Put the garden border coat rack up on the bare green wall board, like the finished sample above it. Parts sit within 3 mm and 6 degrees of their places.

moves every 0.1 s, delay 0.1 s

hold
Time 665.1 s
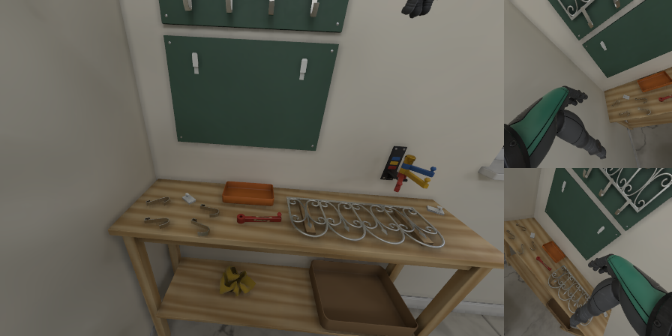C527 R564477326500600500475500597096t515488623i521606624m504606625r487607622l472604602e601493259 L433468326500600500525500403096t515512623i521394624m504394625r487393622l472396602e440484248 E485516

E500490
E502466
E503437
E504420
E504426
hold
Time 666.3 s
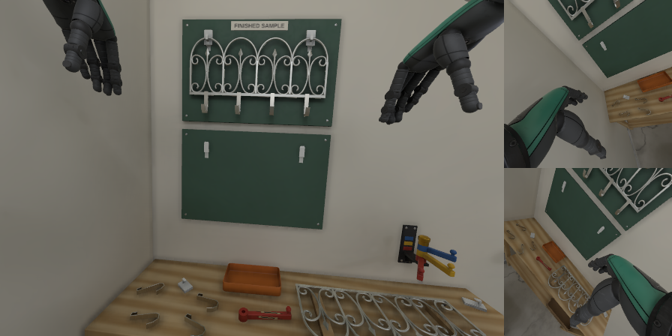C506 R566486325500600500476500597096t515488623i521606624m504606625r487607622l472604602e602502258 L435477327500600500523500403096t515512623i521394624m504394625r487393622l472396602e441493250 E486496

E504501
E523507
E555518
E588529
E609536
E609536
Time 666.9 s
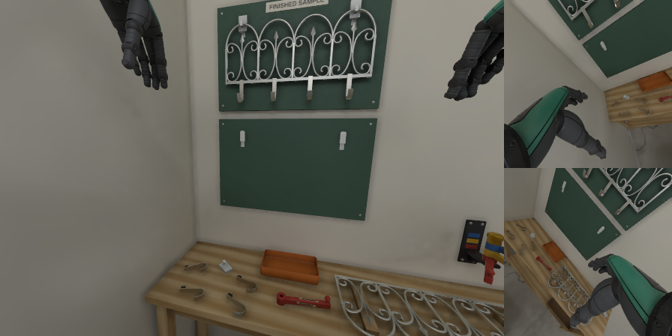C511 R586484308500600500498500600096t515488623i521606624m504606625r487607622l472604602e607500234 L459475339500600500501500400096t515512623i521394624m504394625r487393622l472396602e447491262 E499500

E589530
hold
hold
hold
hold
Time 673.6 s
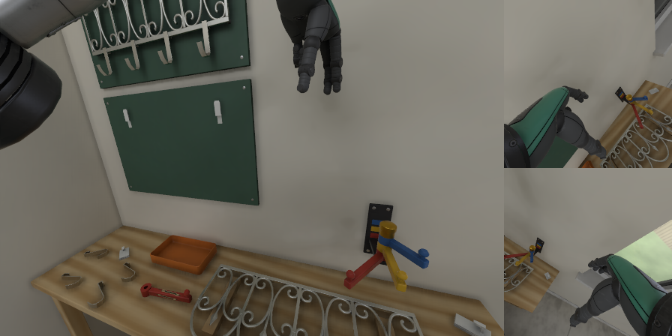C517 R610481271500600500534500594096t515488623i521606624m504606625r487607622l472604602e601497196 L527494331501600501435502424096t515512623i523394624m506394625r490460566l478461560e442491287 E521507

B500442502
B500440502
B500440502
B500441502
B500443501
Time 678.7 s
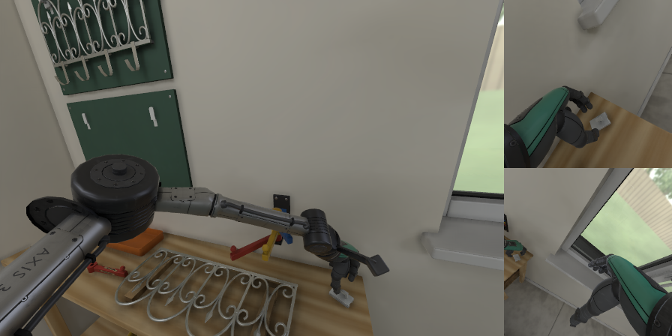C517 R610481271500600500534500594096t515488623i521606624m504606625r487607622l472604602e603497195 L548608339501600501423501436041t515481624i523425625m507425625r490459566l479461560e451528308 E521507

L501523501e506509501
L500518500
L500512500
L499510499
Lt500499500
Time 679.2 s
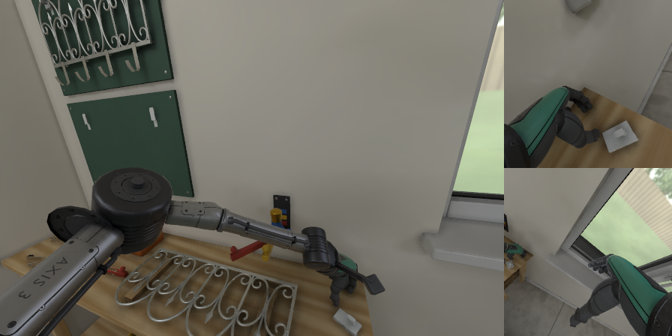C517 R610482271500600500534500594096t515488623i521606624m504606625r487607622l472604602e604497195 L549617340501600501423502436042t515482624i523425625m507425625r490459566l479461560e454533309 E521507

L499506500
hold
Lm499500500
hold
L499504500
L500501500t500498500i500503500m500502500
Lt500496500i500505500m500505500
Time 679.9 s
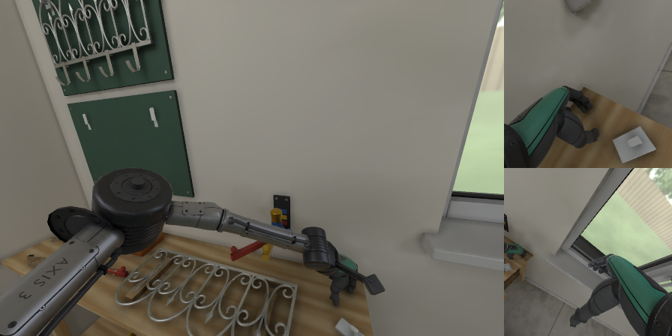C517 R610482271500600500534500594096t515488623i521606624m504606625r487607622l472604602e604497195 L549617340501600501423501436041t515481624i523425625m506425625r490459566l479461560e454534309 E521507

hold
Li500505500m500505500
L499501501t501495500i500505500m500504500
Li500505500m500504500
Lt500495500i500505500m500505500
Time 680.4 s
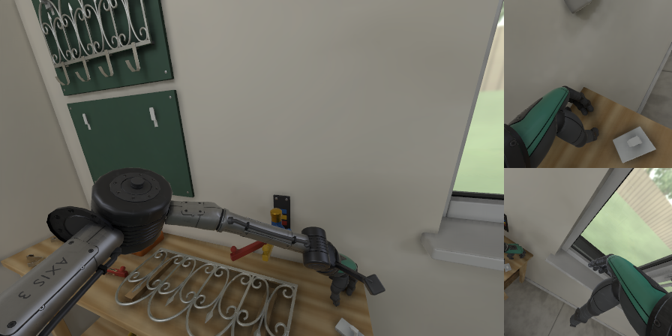C517 R610481271500600500534500594096t515488623i521606624m504606625r487607622l472604602e604497195 L549617340501600501423501436032t515479624i523433625m506432625r490459566l479461560e454534309 E521507

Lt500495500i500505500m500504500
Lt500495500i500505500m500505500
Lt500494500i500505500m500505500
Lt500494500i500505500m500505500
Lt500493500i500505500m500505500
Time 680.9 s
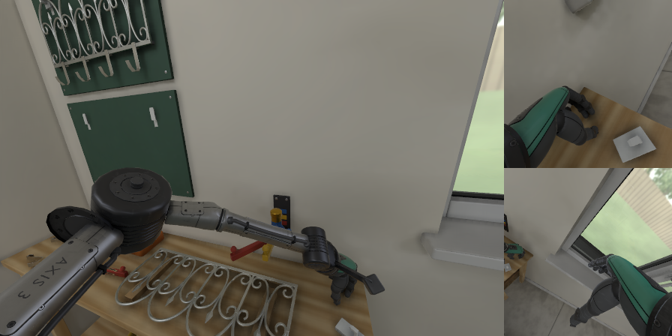C517 R610482271500600500534500594096t515488623i521606624m504606625r487607622l472604602e604497195 L549617340501600501423501436021t515476625i524441626m506440625r490459566l479461560e454534309 E521507

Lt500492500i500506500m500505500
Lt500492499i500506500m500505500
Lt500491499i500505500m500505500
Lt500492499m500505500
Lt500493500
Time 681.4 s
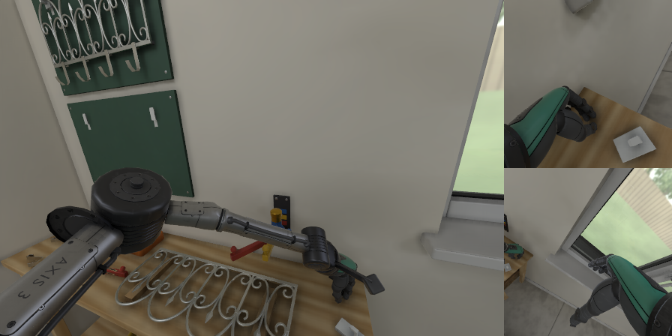C517 R610482271500600500534500594096t515488623i521606624m504606625r487607622l472604602e604497195 L549617340501600501423501436005t515468625i524448626m506447625r490459566l479461560e454533309 E521507

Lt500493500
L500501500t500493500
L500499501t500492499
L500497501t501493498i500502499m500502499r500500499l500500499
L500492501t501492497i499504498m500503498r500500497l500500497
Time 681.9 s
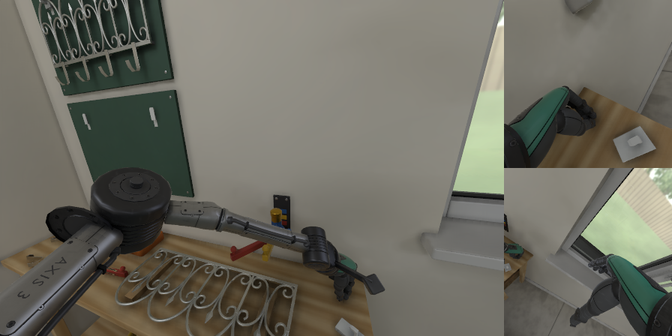C517 R610482271500600500534500594096t515488623i521606624m504606625r487607622l472604602e603497195 L549617340501600501423501436000t515460625i524449626m506450625r490459566l479461560e454533309 E521507

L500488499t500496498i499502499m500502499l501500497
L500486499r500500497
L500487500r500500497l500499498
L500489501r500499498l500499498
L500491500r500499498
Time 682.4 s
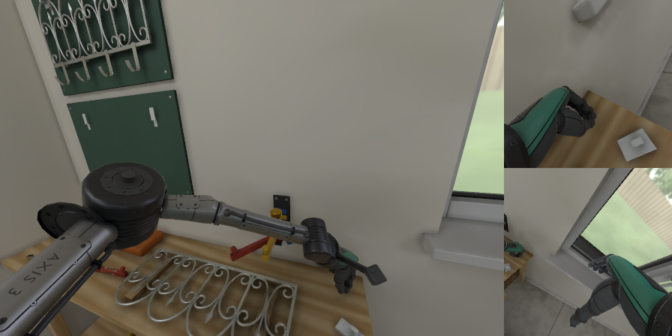C517 R610482271500600500534500594096t515488623i521606624m504606625r487607622l472604602e603497195 L549611340501600501423502436000t515459624i523450625m506450625r490460562l479460556e452531309 E521507

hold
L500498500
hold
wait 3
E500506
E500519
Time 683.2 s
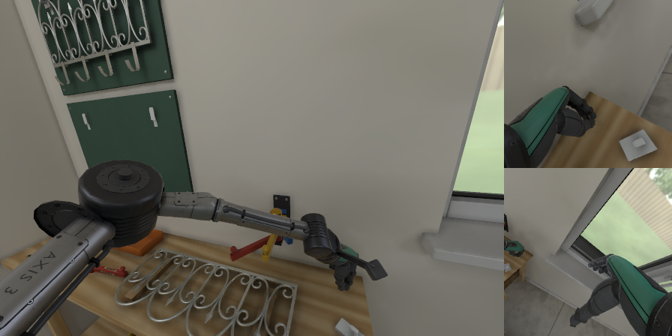C517 R610482271500600500534500594096t515488623i521606624m504606625r487607622l472604602e603497195 L549609340501600501423501436000t515459624i523450625m506450625r490459561l479460555e452530309 E521507

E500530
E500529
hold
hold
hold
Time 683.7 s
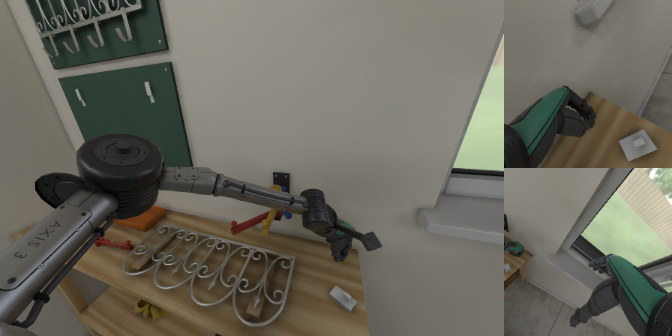C523 R610479271500600500534500594096t515488623i521606624m504606625r487607622l472604602e604495195 L549607340501600501423501436000t515459624i523450625m506450625r490459561l479460555e452527309 E521513

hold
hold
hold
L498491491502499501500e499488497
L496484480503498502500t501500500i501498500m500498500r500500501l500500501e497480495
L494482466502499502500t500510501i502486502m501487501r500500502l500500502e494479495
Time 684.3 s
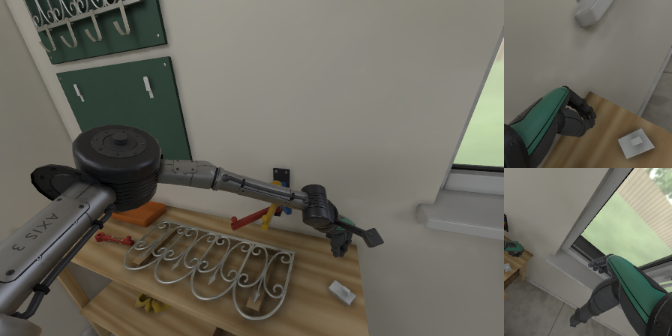C524 R610479271500600500534500594096t515488623i521606624m504606625r487607622l472604602e604494195 L548604338500600503423502436000t515459624i523450625m506450625r490459561l479460555e452526308 E521514

L491487458500501501500t500520501i502477502m500481501r500502503e491486496
L491492460498503499500t500520500i500482500m500479500r500502503l500500502e486489497
L491497469497503498500i499488499r500501503l500500502
L494501483i499495498
L498500494
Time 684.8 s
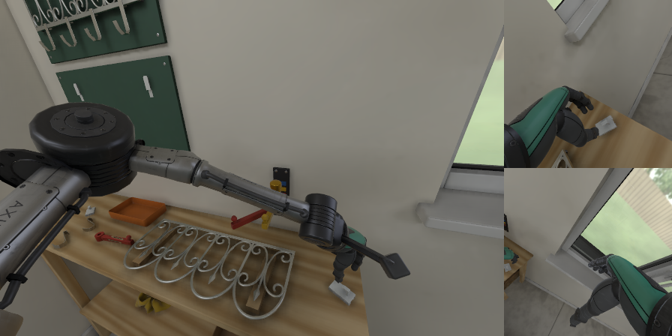C524 R610478271500600500534500594096t515488623i521606624m504606625r487607622l472604602e604494195 L544599320501600502422502438038t515480624i524427626m506427625r490461565l478460558e447518306 E521514

Lm500499500r500499501l500501501
hold
hold
Ll501500501
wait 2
L500509500
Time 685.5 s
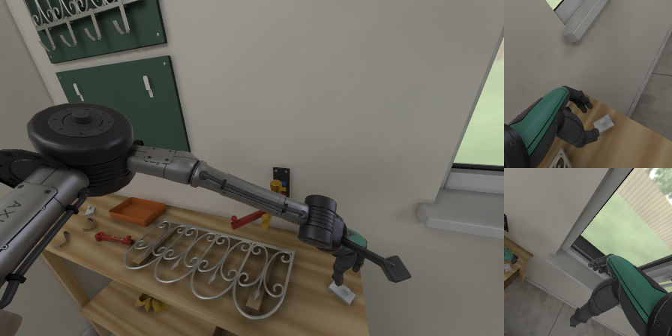C524 R610478271500600500534500594096t515488623i521606624m504606625r487607622l472604602e603494195 L544599319501600501422502438040t515481624i524426625m506425625r490460566l479461560e446518306 E521514

L500518499
L500525499
L500525500500501499500
L500522500
L500516500e503508502
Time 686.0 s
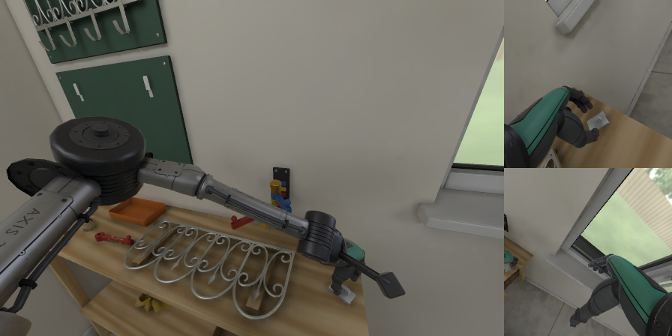C524 R610478271500600500534500594096t515488623i521606624m504606625r487607622l472604602e603494195 L544608319501600501421502438040t515481624i524426625m506425625r490460566l479461560e448523308 E521514

L500512499e504505501
L500509499
L500505500
hold
hold
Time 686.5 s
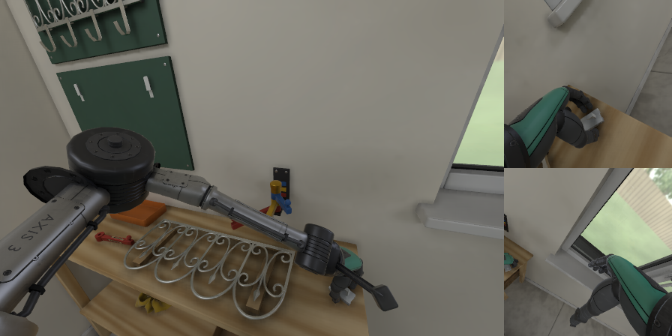C524 R610478271500600500534500594096t515488623i521606624m504606625r487607622l472604602e604494195 L545614320502600501421502439041t515481624i524426625m506425625r490460566l479461560e449527309 E521514

hold
L500502500
L499501500t500497500i500502500m500503500
Lt500495500i500504500m500505500
L500501500
Li500504500m500505500
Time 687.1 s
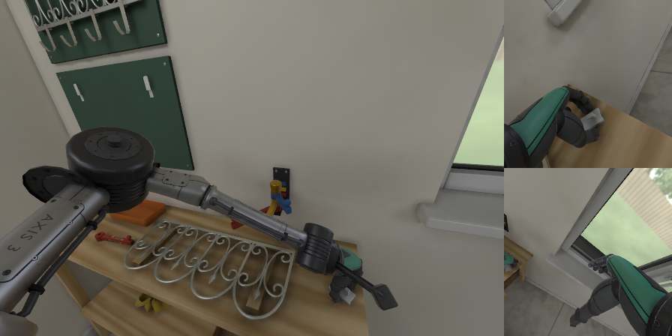C524 R610478271500600500534500594096t515488623i521606624m504606625r487607622l472604602e604494195 L544614319502600501421502438038t515481624i524427625m506428625r490460566l479461560e449526309 E521514

Lt500495500i500504500m500505500
L500501500m500505500
Lt500495500i500504500m500505500
Lt500494500i500504500m500505500
Lt500499500m500501500
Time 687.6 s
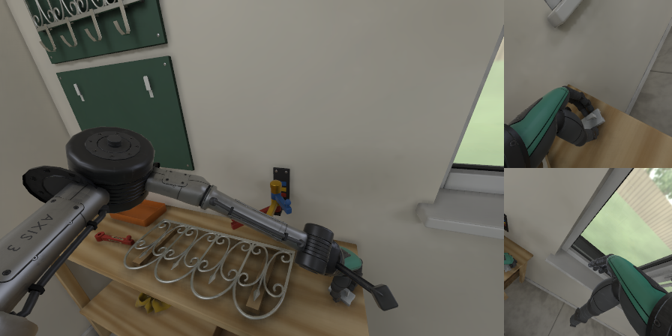C524 R610478271500600500534500594096t515488623i521606624m504606625r487607622l472604602e604494195 L545614319502600501421502439029t515478625i524433625m506435625r490460566l479461560e449526309 E521514

Li500504501m500499500
Lt500494499i499500500m500503499r500500499l500500499
Lt501489498i499502499m500506498r500500497l500500497
L500501500m500505498
L500499500t501488498i500503499r500500497l501500497
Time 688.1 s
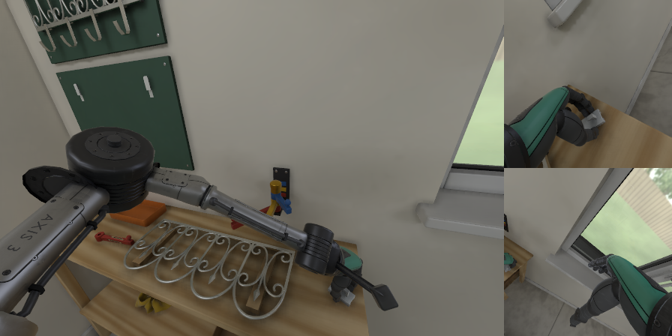C524 R610478271500600500534500594096t515488623i521606624m504606625r487607622l472604602e604494195 L545614319502600501421502439027t515478625i524435625m506437625r490460565l479461559e449526309 E521514

L500496500r500500497l501500498
L500491500t500490498m500505499l501500498
L500488500r500500497l500500498
L500487500
L500487500i499504499m499506498r500500497l500500498
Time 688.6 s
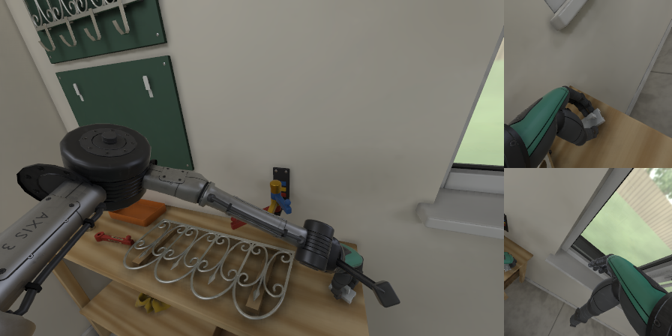C524 R610478271500600500534500594096t515488623i521606624m504606625r487607622l472604602e603494195 L545611319502600501421502439026t515476625i524435625m507436626r490460561l479460555e448525308 E521514

L500488501
L500491500
Lr499499499l500499499
L500498499
hold
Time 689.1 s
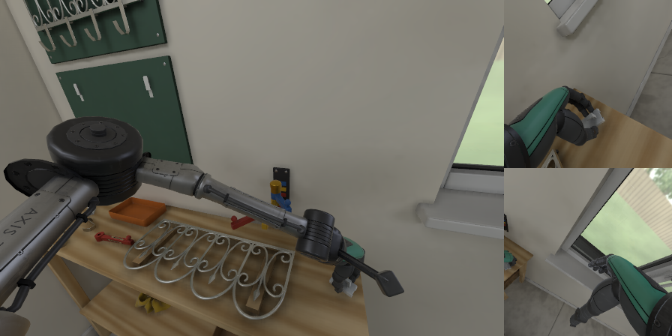C524 R610478271500600500534500594096t515488623i521606624m504606625r487607622l472604602e603494195 L545606319502600501421502439026t515476625i523435625m506436626r490460558l479460553e447523308 E521514

Lr500499499l500499499
L500498500
L501490502502501501500e502491498
L503479503505502501500e502485495
L506465505509504501500e503478492
L508454507511505502500e500474490
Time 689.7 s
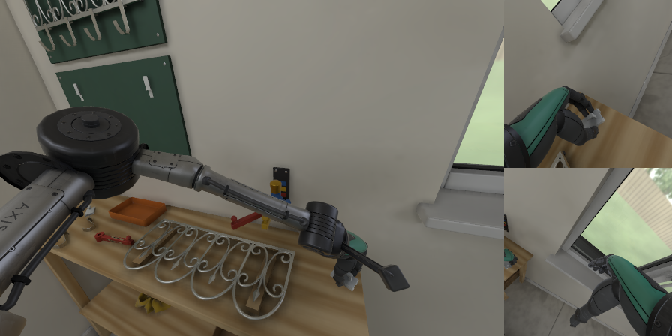C524 R610478271500600500534500594096t515488623i521606624m504606625r487607622l472604602e603494195 L545600320501600506420504440026t515476625i523435625m506436626r490458557l478459552e447519307 E521514

L510445509513507502500e502471487
L510441509514507502500
L511439509515507503500
L511438510515507503500e501475485
L511438510515508502500e501477485
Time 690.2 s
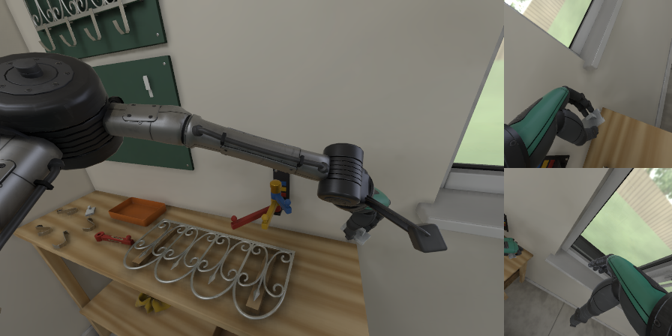C524 R610478271500600500534500594096t515488623i521606624m504606625r487607622l472604602e603494195 L550571326499596529413514452026t515476625i523435625m506436626r490458557l478459552e447506301 E521514

L510439509514508502500e500480486
L509445509513507502500e501484488
L508452508512505502500e502487490
L506463506509504501500e502490492
L504474504506503501500
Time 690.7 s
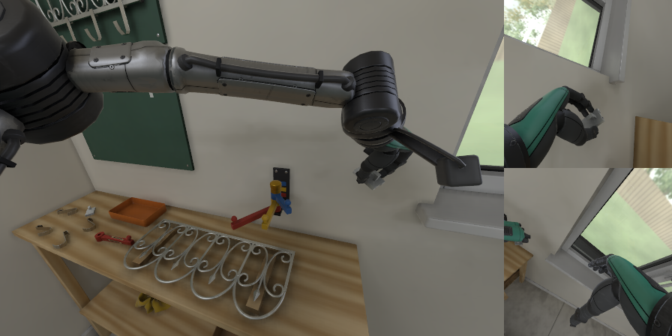C524 R610478271500600500534500594096t515488623i521606624m504606625r487607622l472604602e604494195 L555543331500586551408520467026t515476625i523435625m506436626r490458557l478459552e448496294 E521514

L502487503503502500500
hold
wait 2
L500500499
hold
Lt499491498m500506497r500499499
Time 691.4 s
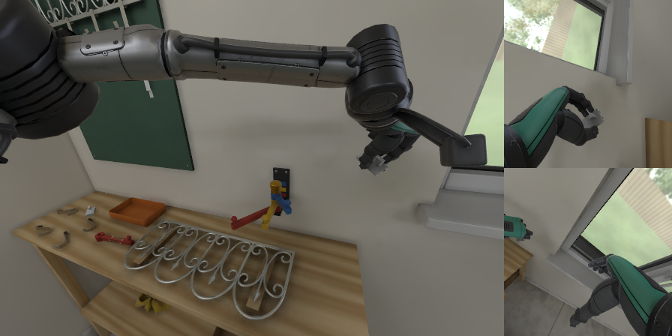C524 R610478271500600500534500594096t515488623i521606624m504606625r487607622l472604602e604494195 L556538332502584554407521470026t515476625i523435625m506436626r490458557l478459552e448495293 E521514

L500500499
hold
hold
hold
B500502500
B499506500
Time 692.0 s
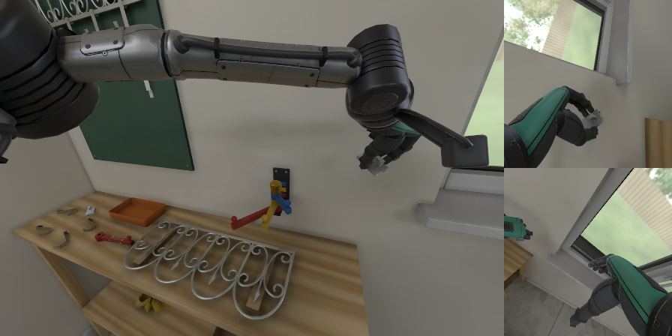C524 R610478271500600500534500594096t515488623i521606624m504606625r487607622l472604602e604494195 L556538332502584554407521470026t514477624i523435625m506437625r490458556l478459551e448495293 E521514

B499514500
B498522500
B497529500
B496536500
B496542500
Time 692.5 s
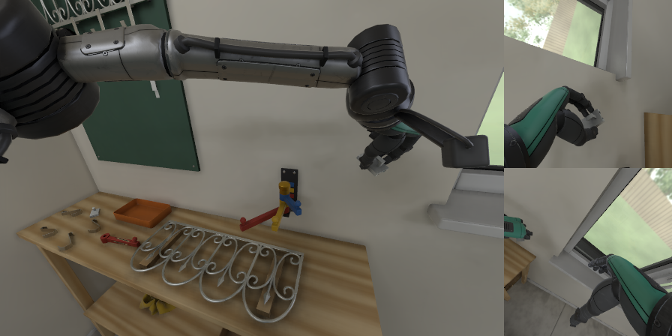C524 R610478271500600500534500594096t515488623i521606624m504606625r487607622l472604602e603494195 L556538332501584554407521470026t514477624i523435625m506437625r490458556l478459551e448495293 E521514

B495548500
B495553500
B494558500
B494561499
B493564500
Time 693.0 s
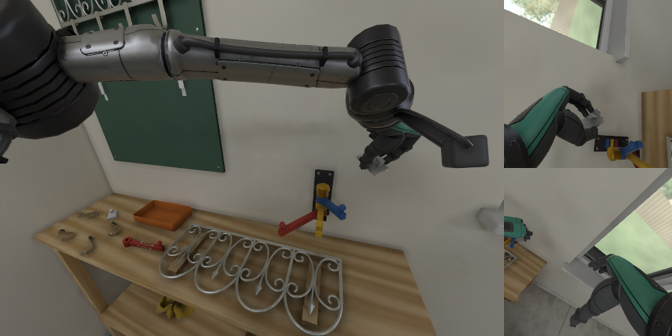C524 R610478271500600500534500594096t515488623i521606624m504606625r487607622l472604602e603494195 L556538332501584554407521470026t514477624i523435625m506437625r490458556l478459551e448495293 E521514

B493566500
B493567500
B494567499
Lt501490498i500503499 B494567500
B493566500
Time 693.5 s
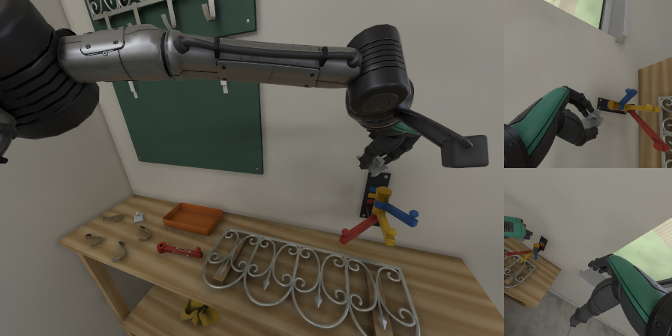C524 R610478271500600500534500594096t515488623i521606624m504606625r487607622l472604602e604494195 L556538332502584554407521470026t514477624i523435625m506437625r490458556l478459551e449495293 E521514

B493563500
B494560500
B495556500
B495551500
B495546500
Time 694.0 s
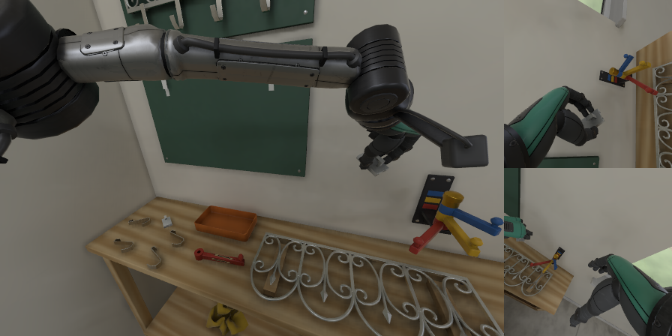C524 R610478271500600500534500594096t515488623i521606624m504606625r487607622l472604602e604494195 L556538332502584554407521470026t515477624i524435625m506437625r490458556l478459551e449495293 E521514

B496540500
B497533500
B497526500
B498519500
B499512500
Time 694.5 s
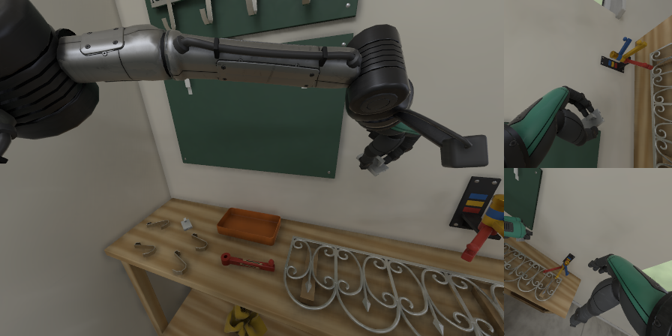C524 R610478271500600500534500594096t515488623i521606624m504606625r487607622l472604602e604494195 L556538332502584554407521470026t515477624i524435625m506437625r490458556l478459551e449495292 E520514

hold
hold
hold
hold
hold
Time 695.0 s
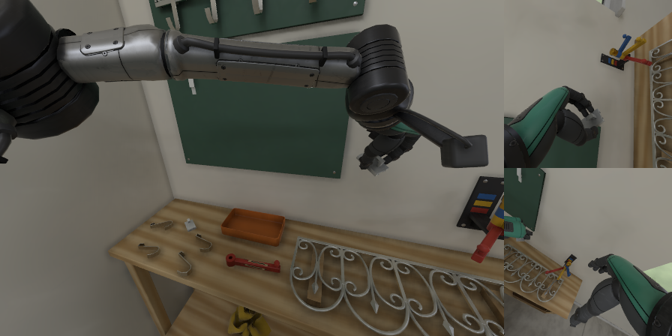C524 R610478271500600500534500594096t515488623i521606624m504606625r487607622l472604602e603494195 L556538332501584554407521470026t515477624i524435625m506437625r490458556l478459551e448495293 E521514

hold
hold
hold
L500490502501501500500
L498480506502502500500
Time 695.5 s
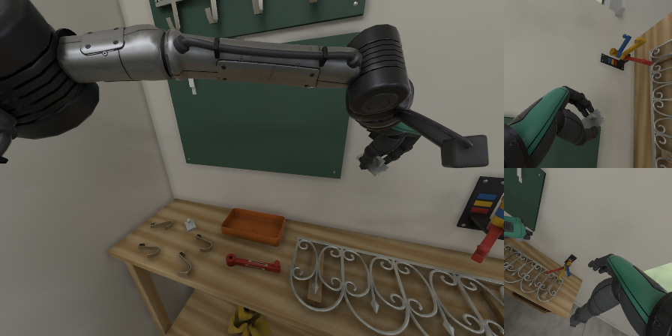C524 R610478271500600500534500594096t515488623i521606624m504606625r487607622l472604602e604494195 L556538332502584554407521470026t515477624i524435625m506437625r490458556l478459551e448495293 E521514

L494467513503503501500
L490459519504504501500
L486452525507506501500e488498498
L483451529510508502500e487499499
L480450533513511502500e486503502
